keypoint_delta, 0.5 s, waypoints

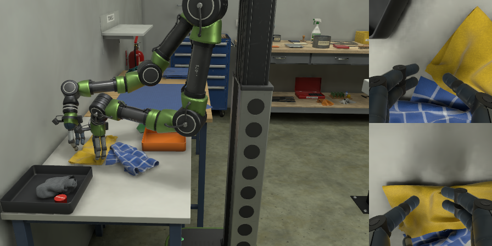R -458 635 1340, 12 99 4, 4 -4 100, 33, tips 0 -26 145, 12 25 147, -12 25 147. L -349 635 1254, -5 100 -5, -46 2 89, 36, tips 0 27 146, 12 -26 146, -12 -26 146. Base. Camera 686, 0 37 93, 100 -1 0

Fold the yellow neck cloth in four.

R498519446502501495503501504t500500500i500500500m500500500 L482519532504500493506500505t500500499i500500500m500500500 B500500500
